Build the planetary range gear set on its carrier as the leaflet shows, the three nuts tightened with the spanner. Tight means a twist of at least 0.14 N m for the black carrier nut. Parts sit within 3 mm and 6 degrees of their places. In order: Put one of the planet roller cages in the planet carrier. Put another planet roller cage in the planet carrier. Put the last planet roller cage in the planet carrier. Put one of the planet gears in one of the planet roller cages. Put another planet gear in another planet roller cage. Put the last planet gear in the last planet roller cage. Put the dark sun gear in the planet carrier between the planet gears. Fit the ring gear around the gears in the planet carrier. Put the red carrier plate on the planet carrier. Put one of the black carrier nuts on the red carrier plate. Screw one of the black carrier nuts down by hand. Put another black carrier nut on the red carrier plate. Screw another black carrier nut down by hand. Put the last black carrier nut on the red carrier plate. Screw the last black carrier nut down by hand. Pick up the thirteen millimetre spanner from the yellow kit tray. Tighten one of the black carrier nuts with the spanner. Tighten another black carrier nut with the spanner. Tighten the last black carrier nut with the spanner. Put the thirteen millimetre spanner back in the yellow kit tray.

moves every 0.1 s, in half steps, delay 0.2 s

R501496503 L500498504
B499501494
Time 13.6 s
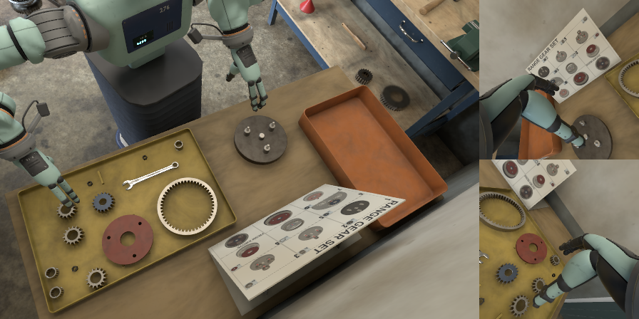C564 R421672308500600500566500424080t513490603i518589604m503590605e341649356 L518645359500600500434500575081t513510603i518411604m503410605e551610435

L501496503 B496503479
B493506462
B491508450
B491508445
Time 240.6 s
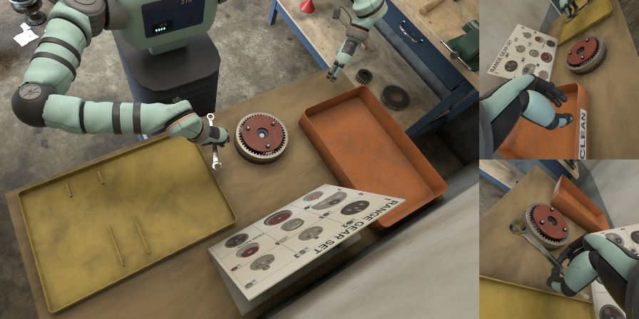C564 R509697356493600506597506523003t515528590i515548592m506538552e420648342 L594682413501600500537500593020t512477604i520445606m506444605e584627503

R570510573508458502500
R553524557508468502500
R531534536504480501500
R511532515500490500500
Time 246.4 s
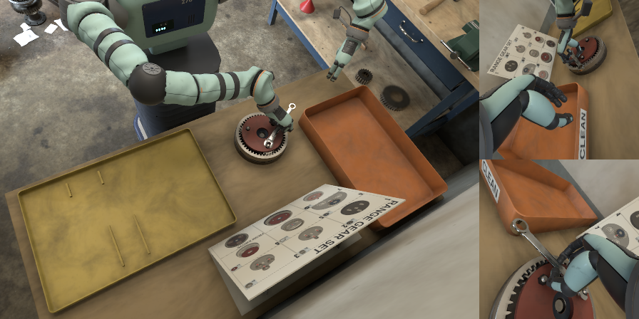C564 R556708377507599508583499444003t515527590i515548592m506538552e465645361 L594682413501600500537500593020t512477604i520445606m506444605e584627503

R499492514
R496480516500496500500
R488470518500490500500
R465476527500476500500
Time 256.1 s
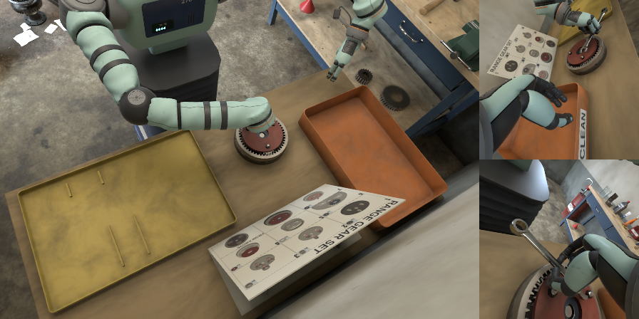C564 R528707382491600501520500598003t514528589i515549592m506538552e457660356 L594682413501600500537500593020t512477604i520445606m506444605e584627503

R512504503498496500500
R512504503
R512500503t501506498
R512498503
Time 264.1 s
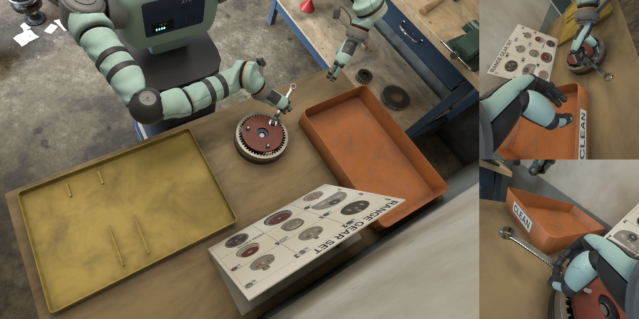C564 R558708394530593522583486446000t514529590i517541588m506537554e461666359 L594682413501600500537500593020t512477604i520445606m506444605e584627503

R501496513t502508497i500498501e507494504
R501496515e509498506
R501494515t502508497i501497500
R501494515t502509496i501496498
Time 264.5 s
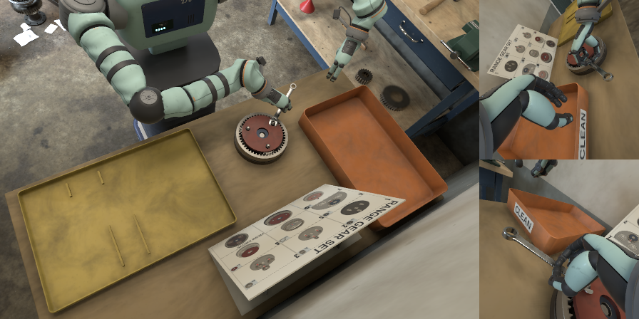C564 R559708396530593522583486446000t514530590i517540589m506538553e462665360 L594682413501600500537500593020t512477604i520445606m506444605e584627503

R499492512i501495498
R500488510i500495497
R498488508t502507497
Rt502508497
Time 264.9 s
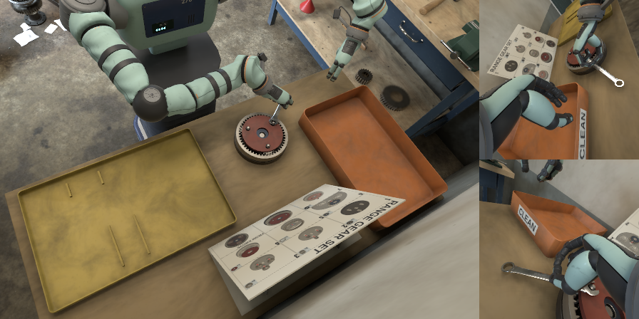C564 R559707398530593522583486446000t514533590i516541590m506538553e464664361 L594682413501600500537500593020t512477604i520445606m506444605e584627503

hold
Rt502507497i501495497m500500499
Rt501502499i500499499e499514504
R498496502t501501499m500500501e496532507
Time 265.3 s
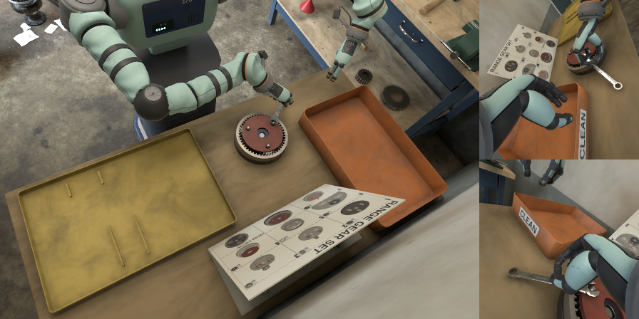C564 R559706399529593522583486446000t514533590i516541591m506538553e464664361 L594682413501600500537500593020t512477604i520445606m506444605e584627503

R498496502i500499499m500499502e496542509
R498498502495500503500t501499500i500502500m500499503e502524509
R498500502488498508500t500493500i499510501m499500504
R498500502483496513500t500489501i498515501m499500507
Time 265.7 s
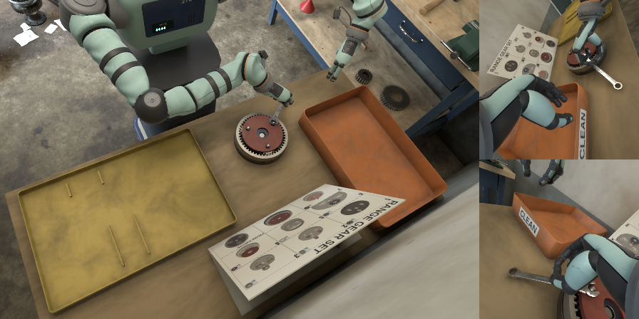C564 R559706399528594521583487447000t514532590i516542591m506537554e463670363 L594682413501600500537500593020t512477604i520445606m506444605e584627503

R498502502476496517500t500489501i498514501
R500502502473496521500t500493500i499508500
R500502502473496521500m500500502
R498504502473496521500t500500499
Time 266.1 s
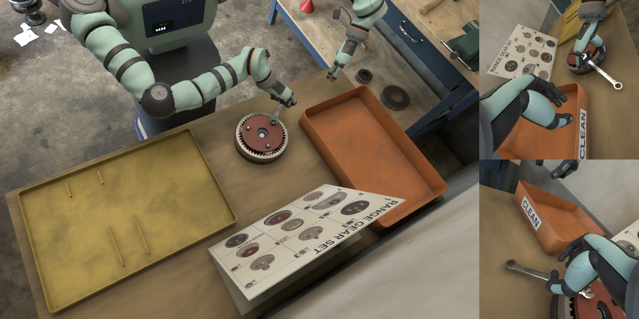C564 R559707399516599505587489451013t514521591i514558592m505537561e469665366 L594682413501600500537500593020t512477604i520445606m506444605e584627503

R498504502471496520500
R500504502471494520500i500499500e535466537
R500504502472494522500e534454539
R498506500475496521500t500500501e532458540
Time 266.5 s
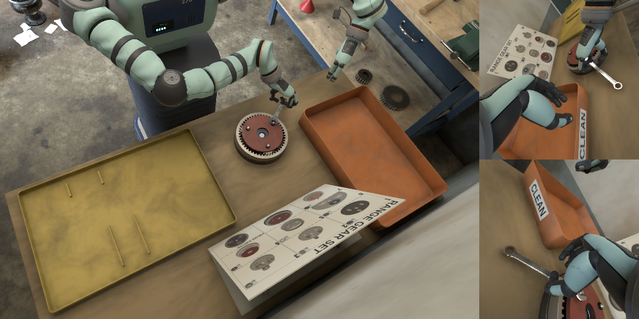C564 R559709398500599484590493457014t514521590i514558591m505537562e476659373 L594682413501600500537500593020t512477604i520445606m506444605e584627503

R496508499478498517500
R495516497483498511500
R494526490
R494524490498500502500e501508504
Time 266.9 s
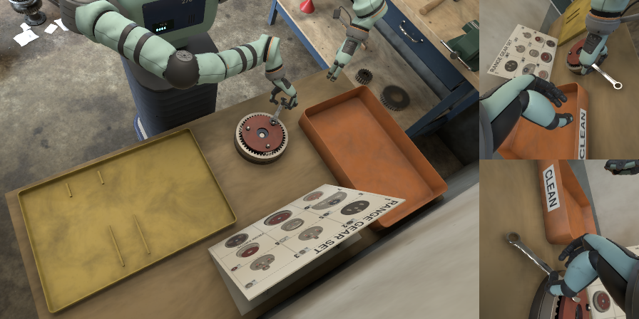C564 R559712397488594467592498460013t514521591i514558592m505537562e481654380 L594682413501600500537500593020t512477604i520445606m506444605e584627503

R494518492e503498505
R495508497e502498502
hold
R498496502
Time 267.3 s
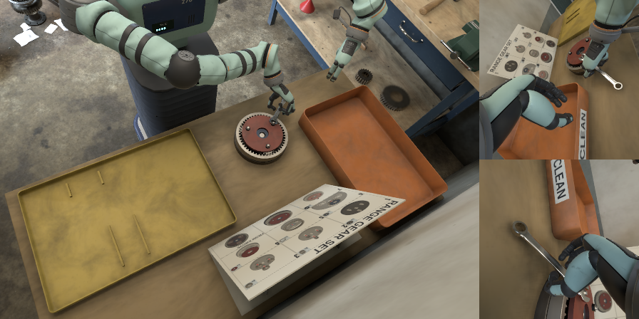C564 R558717395487593466592498460013t514521591i514558592m505537562e481654380 L594682413501600500537500593020t512477604i520445606m506444605e584627503

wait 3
R498498500
hold
R496498501
hold
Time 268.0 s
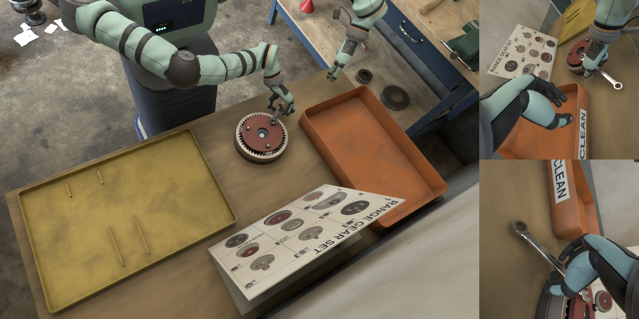C564 R558717395487593467592498460013t514521591i514558592m505537562e481654380 L594682413501600500537500593020t512477604i520445606m506444605e584627503

hold
Rt500502500i500498500
Rt501505500i501495500
hold
Ri500495500
Ri500495500
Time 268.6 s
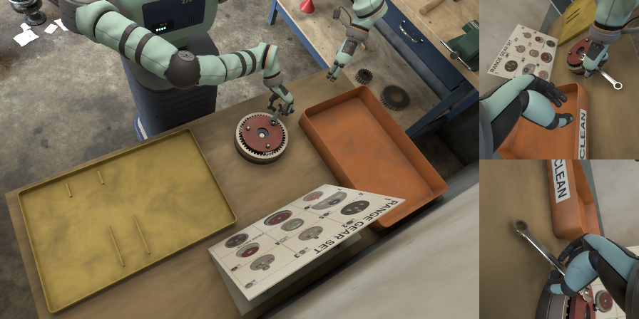C564 R558717395487593467592498460008t515525591i515554592m505537562e481654380 L594682413501600500537500593020t512477604i520445606m506444605e584627503

Rt500502500i500495500
Ri501495500
Rt500499499i501499499
Rt500502498i501497498m500500499
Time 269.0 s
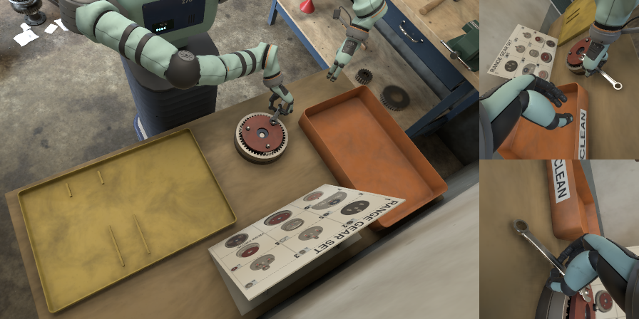C564 R558717395487593467592498460004t515526591i515550592m505537562e481654380 L594682413501600500537500593020t512477604i520445606m506444605e584627503

Rt501506496i501494496m500500497
Rt501507497
R498496502t501507497i501493496m500500497
Ri501493497m500500497
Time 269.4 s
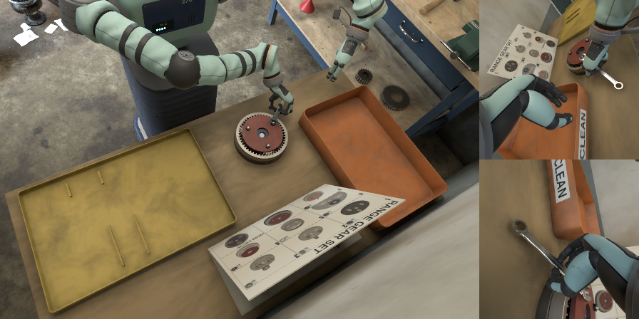C564 R558717395487593467592498460003t515527590i516548591m505537560e481654380 L594682413501600500537500593020t512477604i520445606m506444605e584627503

Rt500505499i501495499
Rm500500498
Rt500504499i501496498m500500498
R496498499t500504499i500495498m500500498
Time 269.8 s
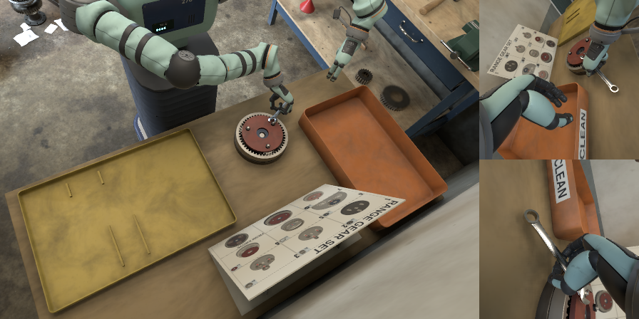C564 R558717395487593467592498460000t516533588i517542589m505537557e481654380 L594682413501600500537500593020t512477604i520445606m506444605e584627503

R496500499t499498502i499502502m500500502
R496504499t499502502i499500502m500500507
R496506499t500503501
R497504497t500504501
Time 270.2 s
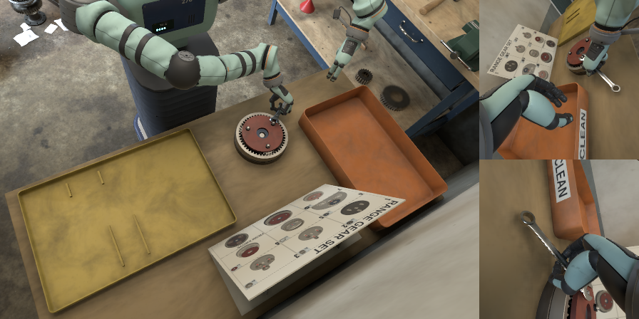C564 R558718395487593467592498460000t515532590i516544591m505537558e481655380 L594682413501600500537500593020t512477604i520445606m506444605e584627503

R497502497t500501499i500498498
R497502497t500504497i501494496m500501500
Rt501507496i502492495m500500498
Rt501507496i502492495m500500498
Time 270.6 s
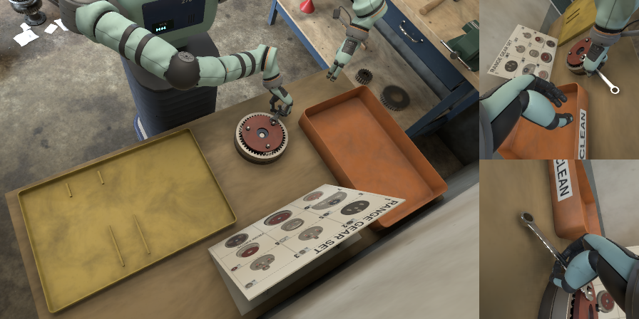C564 R558719395488593466592498460000t514534590i516543591m505537560e481655380 L594682413501600500537500593020t512477604i520445606m506444605e584627503

Rm500500498
Rm500500498
R496496501m500500498
Rm500500498
Rm500500498
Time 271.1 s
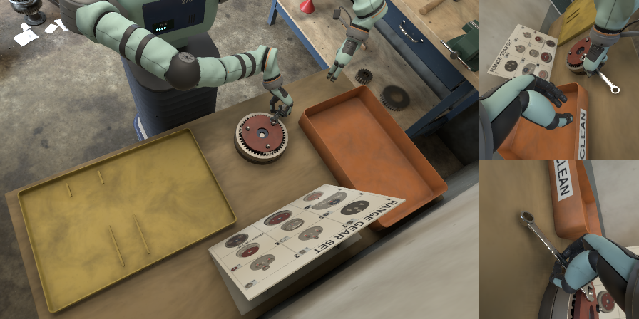C564 R558719394487593467592498460000t514534590i516543591m505537556e481656380 L594682413501600500537500593020t512477604i520445606m506444605e584627503

Rm500500498
Rm500500498
Rt501506496i502493495
Rt501501498i501499498m500500501
Rt500491501i499511500m500500504
Rt499483501i498519501m500499507
Ri498518501m500499507
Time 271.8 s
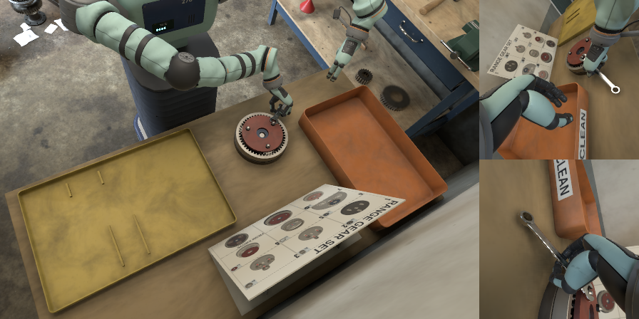C564 R558719394487593467592498460000t515533589i516545591m505537555e481656380 L594682413501600500537500593020t512477604i520445606m506444605e584627503

Rt499489501m500500505
Rt499496500
Rt500499500i499500500m500500503
Rm499501504
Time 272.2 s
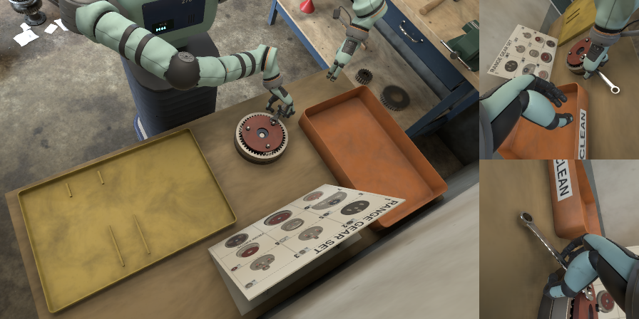C564 R558719395488593466592498460019t513517591i514562592m505536561e481655380 L594682413501600500537500593020t512477604i520445606m506444605e584627503

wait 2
Re498520500
Re491550496
R498502500m500501503e486570497
Re485574505
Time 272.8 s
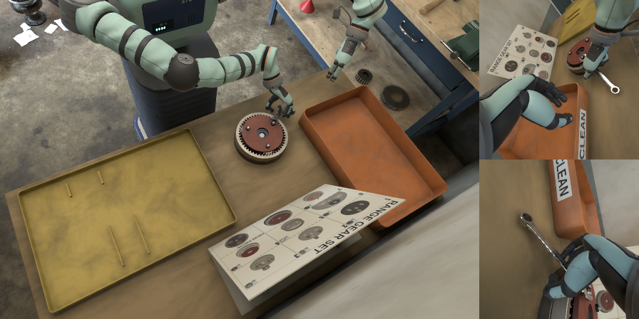C564 R558719395487593466592498460020t514517591i514562592m505537562e480660379 L594682413501600500537500593020t512477604i520445606m506444605e585627503

Rt500502500i500497500m501500502e487570511
R500500498500502500500t500501499i500499499m501500501
R502498498502506502500t500504499i500496499m500500499
R504496501503510503500t501507498i501494498m500500497e513488517
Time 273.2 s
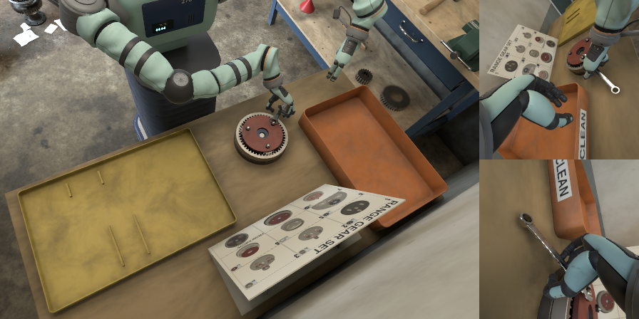C564 R558719395487594467591498459018t514518591i514560592m505536562e478672381 L594682413501600500537500593020t512477604i520445606m506444605e584628503

R505492503505512503500t501508498i501493498
R503490505505510503500t501507498i501494498m500500497
R499492506503508503500i501496499m500500497
Rt500497501i499504502m500500504
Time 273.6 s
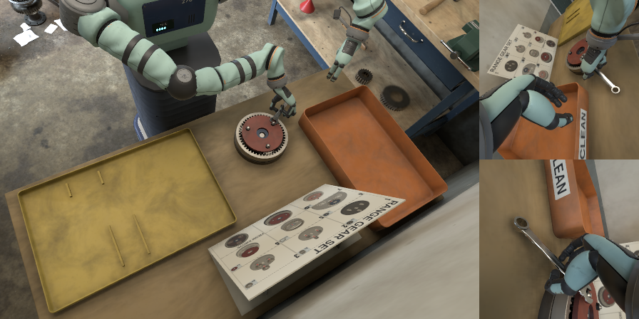C564 R560718395482594472588503452007t515525589i515553589m505536559e480670384 L594682413501600500537500593020t512477604i520445606m506444605e584627503

Rt500495502
hold
hold
R500496502
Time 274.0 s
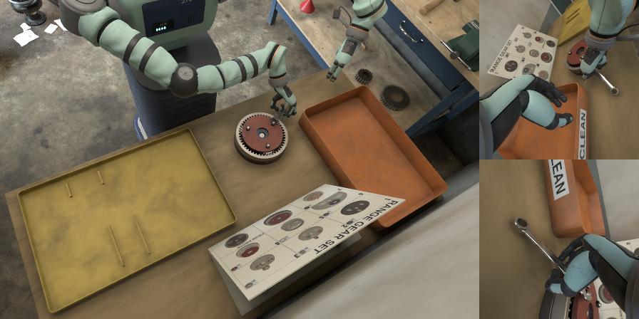C564 R560718395481594472587503450011t515523590i514557591m505536562e481670385 L594682413501600500537500593020t512477604i520445606m506444605e584627503

R502494502
hold
R500496502
hold
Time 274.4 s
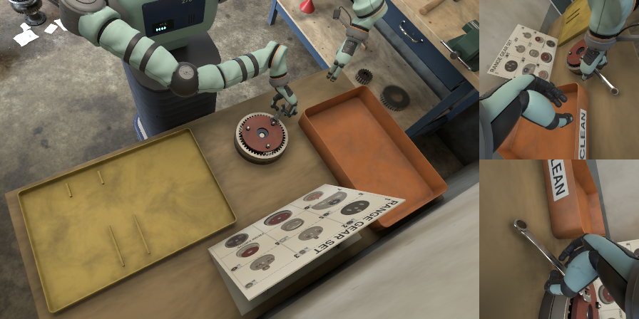C564 R560717395481594472587503451012t515522590i514557591m505536563e481670385 L594682413501600500537500593020t512477604i520445606m506444605e584627503

hold
R496496501
hold
Rt500502500i500498500
Rt500505500i501495500
hold
Ri501495500
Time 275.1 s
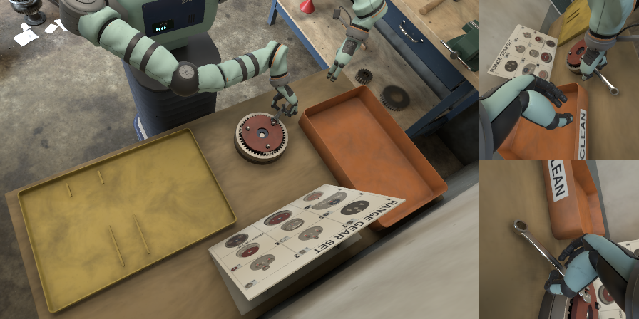C564 R560717396481594472587503451009t515524590i515555591m505536563e481670386 L594682413501600500537500593020t512477604i520445606m506444605e584627503

Ri500495500
Rt500501500i500495500
Rt500498500i500499500
Rt500502498i501498498m500500498
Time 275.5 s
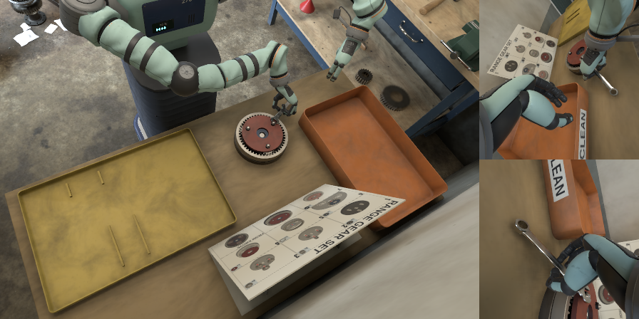C564 R560717396481594472587503451004t515526590i515550592m505536563e481670386 L594682413501600500537500593020t512477604i520445606m506444605e584627503

Rt500505497i501495497m500500497
Rt501506497i501495497
Rt501507497i501493497m500500497
Rt501507498m500500497
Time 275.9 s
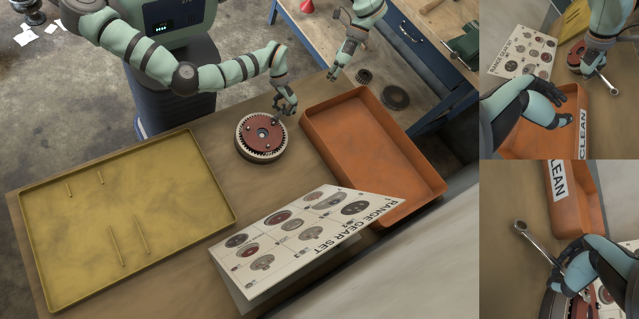C564 R560717396481594472587503451003t515527589i515549591m505537560e481670386 L594682413501600500537500593020t512477604i520445606m506444605e584627503

hold
Rm500500497
Ri501493497
Re504492501
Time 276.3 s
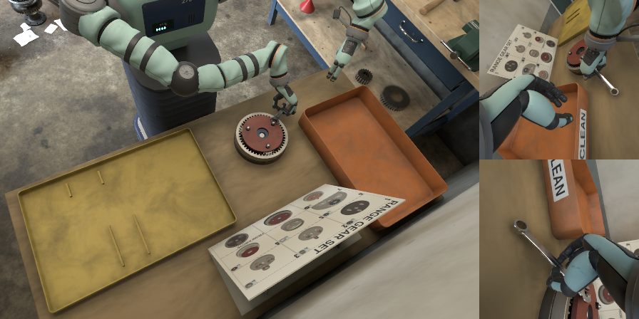C564 R560717396481594472587503451002t515527590i515549591m505537557e481670386 L594682413501600500537500593020t512477604i520445606m506444605e584627503

R498486502m500500498
R499474504e506476499
R499462504505500495500e503464488
R498452502515500489500m500501499e494458472
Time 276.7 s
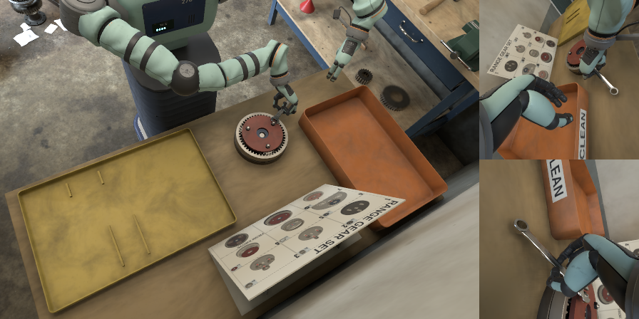C564 R561715396481594472587503451002t515527590i515548591m506537554e482667385 L594682413501600500537500593020t512477604i520445606m506444605e584627503

R495436497524500483500e482448453
R487426493532502478500e471444440
R468432480529506480500e454462430
R444444467524508485500e439482425
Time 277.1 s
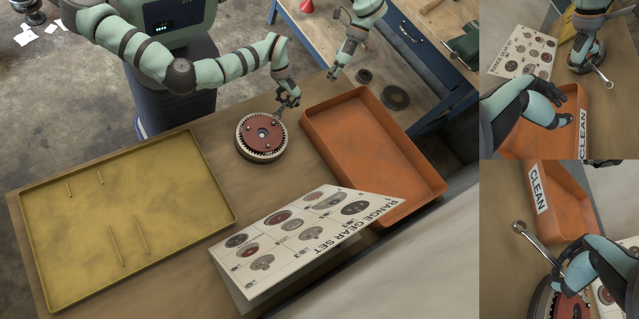C564 R560703396492599488587501450003t515527590i515548591m505538553e478656375 L594682413501600500537500593020t512477604i520445606m506444605e584627503

R424468456514510491500e432498427
R409488449505514497500e429510435
R406496446502516500500
R406496444502514502500
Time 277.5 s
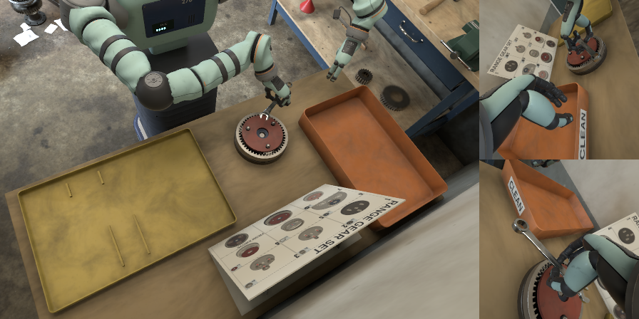C564 R545696387501600500583499444003t515527590i515548591m505538553e463654359 L594682413501600500537500593020t512477604i520445606m506444605e584627503

R404498443500514502500
R404498445500516502500
R404498445499516504500
R404498445499514504500
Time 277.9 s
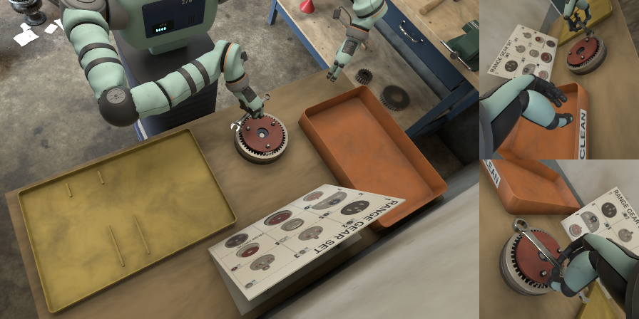C564 R525696375501600500576499435003t515527590i515548591m505538553e444653348 L594682413501600500537500593020t512477604i520445606m506444605e584627503

R404500443500514502500
R404500443500516502500
R404500443502516502500e399504494
R404500445502514502500
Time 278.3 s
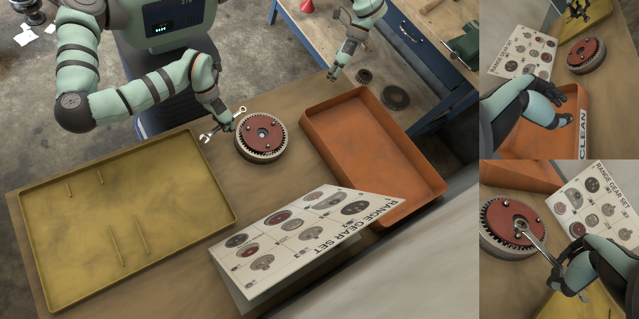C564 R505696362501600500568499427003t515527590i515548591m505538553e423651342 L594682413501600500537500593020t512477604i520445606m506444605e584627503

R404500445500514502500
R404502443500516502500
R404502443500516502500
R406502446500514502500
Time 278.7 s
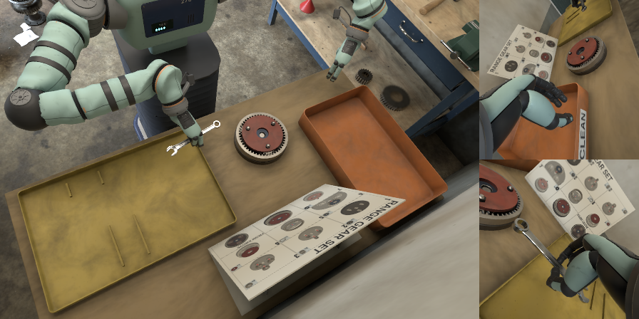C564 R484696350500600500560500420003t515527590i515548591m505538553e398651344 L594682413501600500537500593020t512477604i520445606m506444605e584627503

R406504446500514500500
R411514449498514500500
R431544462498510502500
R456572476500506502500
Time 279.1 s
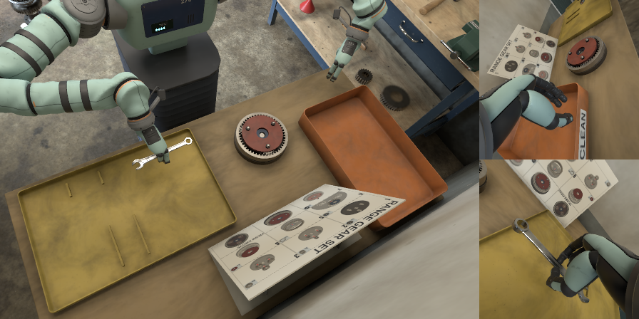C564 R464699338501600500551500414003t515527590i515548591m505538553e377648353 L594682413501600500537500593020t512477604i520445606m506444605e584627503

R478580487
R493574496500502500500
R498554502
R499532504
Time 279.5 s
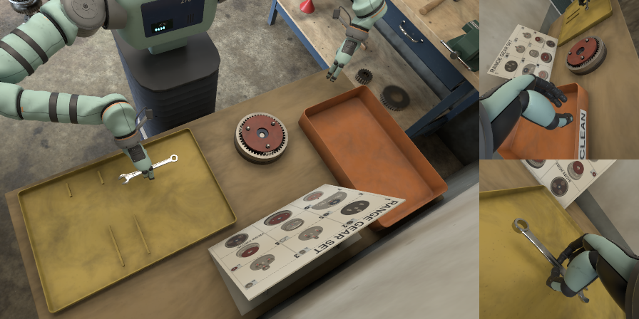C564 R458716334500600500548501413003t515527590i515548591m505538553e373656355 L594682413501600500537500593020t512477604i520445606m506444605e585627503

R499514504
hold
hold
hold
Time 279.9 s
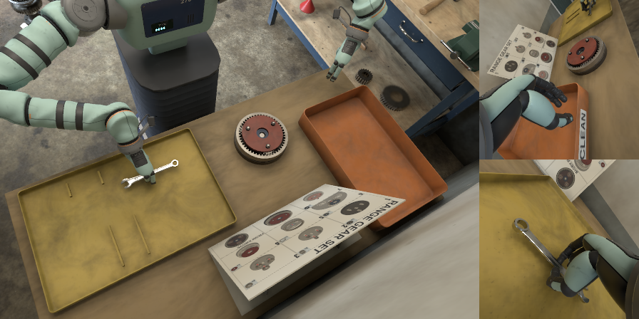C564 R458720334500600500548500412003t515527590i515548591m505538553e373659355 L594682413501600500537500593020t512477604i520445606m506444605e584627503

hold
R500504502
R498510502
R498512502
R500512502
